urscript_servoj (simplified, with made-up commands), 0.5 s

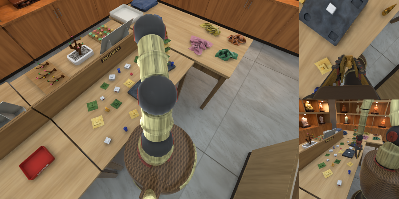R joints 59 20 49 105 1 7 3, 231 -330 854, 0 1 -100, -89 -46 0, 25. Torso joints 353. Base. Camera 3 127 1828, 21 -45 -87, -90 -43 0
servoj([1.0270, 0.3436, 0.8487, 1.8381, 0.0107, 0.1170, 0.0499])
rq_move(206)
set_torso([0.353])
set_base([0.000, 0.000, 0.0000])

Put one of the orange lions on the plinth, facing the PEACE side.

servoj([1.0546, 0.3625, 0.7739, 1.7722, -0.0109, 0.2354, 0.7204])
rq_move(223)
